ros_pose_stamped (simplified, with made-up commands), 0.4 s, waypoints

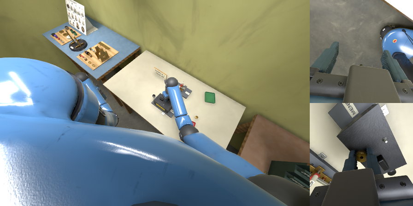R 493 72 98, 0 0 -100, -74 67 0, 24. L 300 596 123, 0 0 -100, 0 -100 0, 94. Base. Camera 87 23 855, 40 16 -90, 38 -93 0
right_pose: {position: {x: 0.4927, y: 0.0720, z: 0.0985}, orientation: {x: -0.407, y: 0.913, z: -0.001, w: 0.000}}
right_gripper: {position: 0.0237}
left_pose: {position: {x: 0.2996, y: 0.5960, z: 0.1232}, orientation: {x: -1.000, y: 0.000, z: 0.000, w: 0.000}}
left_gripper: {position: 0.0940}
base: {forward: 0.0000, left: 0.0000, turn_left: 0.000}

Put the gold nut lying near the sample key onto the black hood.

right_pose: {position: {x: 0.4928, y: 0.0730, z: 0.0973}, orientation: {x: -0.406, y: 0.914, z: -0.001, w: 0.000}}
right_gripper: {position: 0.0387}
left_pose: {position: {x: 0.3000, y: 0.5964, z: 0.1228}, orientation: {x: -1.000, y: 0.000, z: 0.000, w: 0.000}}
base: {forward: 0.0001, left: 0.0000, turn_left: 0.000}
